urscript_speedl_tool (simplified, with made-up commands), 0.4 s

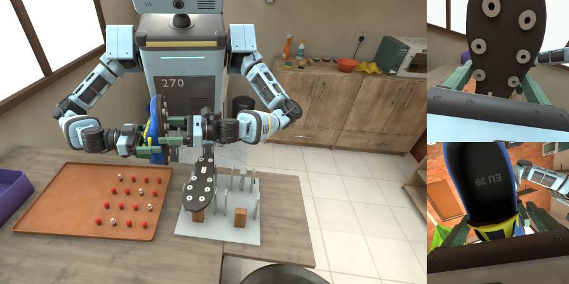R -171 468 610, 100 1 6, -6 -1 100, 102. L -152 437 611, -100 -3 -6, -6 -3 100, 88. Base. Camera 768, 1 62 78, 100 -1 0

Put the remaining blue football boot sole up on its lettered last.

right: speedl(in_tool([0.002, 0.000, -0.061, 0.00, 0.00, 0.00]), a=5)
right: rq_move(19)
left: speedl(in_tool([0.000, -0.002, -0.078, 0.00, -0.02, -0.01]), a=5)
left: rq_move(74)
set_base([0.000, 0.000, 0.000])
